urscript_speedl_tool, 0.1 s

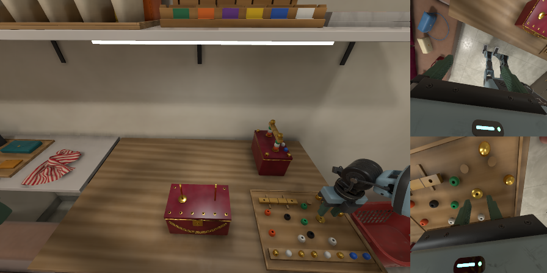R 438 568 298, 0 100 0, 100 0 -3, 36. L -326 204 98, 0 100 0, 99 0 12, 110. Base. Head -7 37. Camera 1409, 0 60 80, 100 0 0

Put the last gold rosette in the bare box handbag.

speedl(in_tool([0.000, -0.009, 0.081, 0.00, 0.00, 0.00]), a=5) # right
rq_move(173) # right
speedl(in_tool([0.000, 0.000, 0.000, 0.00, 0.00, 0.00]), a=5) # left
rq_move(0) # left
set_base([0.000, 0.000, 0.00])
set_head([0.00, 0.00])
